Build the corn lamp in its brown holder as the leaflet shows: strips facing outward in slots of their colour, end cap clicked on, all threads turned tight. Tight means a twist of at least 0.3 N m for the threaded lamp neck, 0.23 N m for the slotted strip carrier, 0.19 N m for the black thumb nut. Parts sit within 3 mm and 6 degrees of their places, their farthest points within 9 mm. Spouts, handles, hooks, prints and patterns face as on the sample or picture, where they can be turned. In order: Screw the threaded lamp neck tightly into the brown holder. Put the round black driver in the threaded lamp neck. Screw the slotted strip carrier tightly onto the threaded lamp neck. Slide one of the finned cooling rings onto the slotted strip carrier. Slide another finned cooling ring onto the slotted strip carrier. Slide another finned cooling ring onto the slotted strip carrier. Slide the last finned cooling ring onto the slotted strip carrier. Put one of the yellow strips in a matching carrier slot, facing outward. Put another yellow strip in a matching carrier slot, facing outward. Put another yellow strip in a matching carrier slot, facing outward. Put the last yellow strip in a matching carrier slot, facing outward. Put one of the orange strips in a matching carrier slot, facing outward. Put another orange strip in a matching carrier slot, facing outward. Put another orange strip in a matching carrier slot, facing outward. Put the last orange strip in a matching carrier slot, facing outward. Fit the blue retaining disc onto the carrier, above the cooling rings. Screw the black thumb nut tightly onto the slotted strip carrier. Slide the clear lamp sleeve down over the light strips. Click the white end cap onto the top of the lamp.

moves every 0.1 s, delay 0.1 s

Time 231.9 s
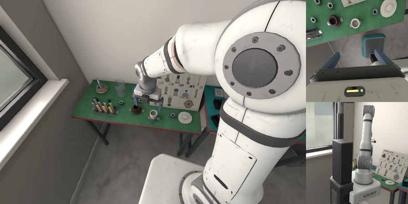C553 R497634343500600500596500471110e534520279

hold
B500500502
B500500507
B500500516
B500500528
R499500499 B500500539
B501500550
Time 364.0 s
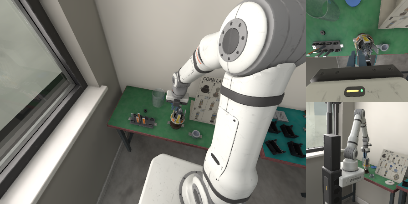C553 R534656356500600500598500481010e542525298

R470497498499479500500
R461504498500467500500
R457509497500460500500
R457512497500458500500
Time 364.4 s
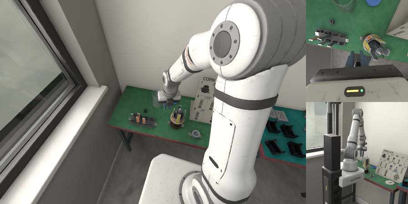C553 R521655355500600500599500515016e538525296

R458514497500457500500
R458515497500457501500
R459517497500457501500
R461520497500458500500
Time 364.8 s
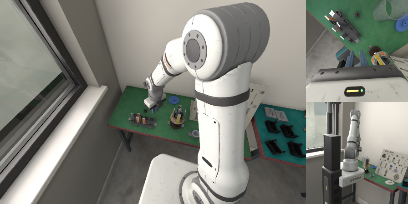C553 R504661353500600500573500569016e528529300

R464523497500460500500
R468525497500465500500
R479525499500477501500
R489521499500489501500
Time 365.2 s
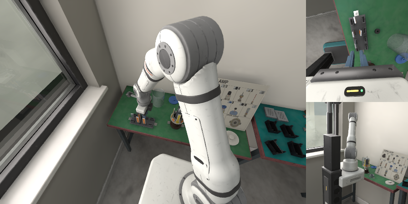C553 R490670352501600500528500596016e518535305

R497512500
R499504500
R500500500
hold
R500501500
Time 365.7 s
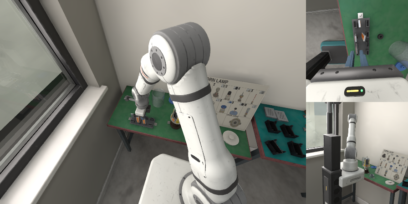C553 R488675352500600500523500597016e514539309

R500507500
R501513500
R501516499
R500515499
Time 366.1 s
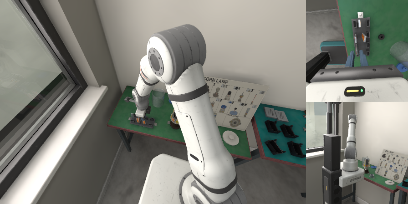C553 R488678352500600499523500597016e514540310

R500509500
hold
hold
R500499499500500500484
